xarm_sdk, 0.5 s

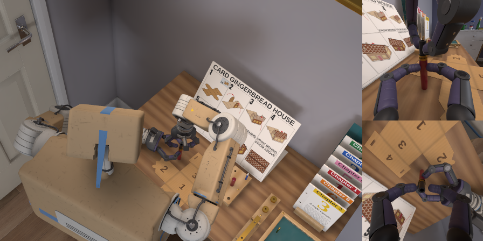R 397 -66 97, 0 2 -100, -52 86 2, 22, tips 0 -20 129, 0 19 130. L 400 -73 65, 12 -99 -3, -99 -12 0, 9, tips 0 15 129, 0 -11 130. Base. Camera -429 -382 1628, 51 20 -84, 47 -88 8
right.set_servo_cartesian([397.0, -65.6, 96.6, 178.8, 0.4, -149.0])
right.set_gripper_position(145)
right.move_thumb(0.0, -19.6, 129.5)
right.move_index(0.0, 18.5, 130.2)
left.set_servo_cartesian([399.8, -73.4, 64.6, -176.8, -88.3, -86.5])
left.set_gripper_position(58)
left.move_thumb(0.0, 14.5, 129.5)
left.move_index(0.0, -10.6, 129.8)
base.move(0.0, 0.0, 0.0)

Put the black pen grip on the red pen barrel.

right.set_servo_cartesian([395.4, -66.9, 97.0, 179.7, 0.9, -85.6])
right.set_gripper_position(149)
right.move_index(0.0, 19.5, 130.2)
left.set_servo_cartesian([399.6, -72.9, 63.4, -180.0, -88.2, -83.3])
left.set_gripper_position(0)
left.move_thumb(0.0, 2.2, 123.1)
left.move_index(0.0, 11.2, 112.9)
base.move(0.1, 0.1, 0.0)
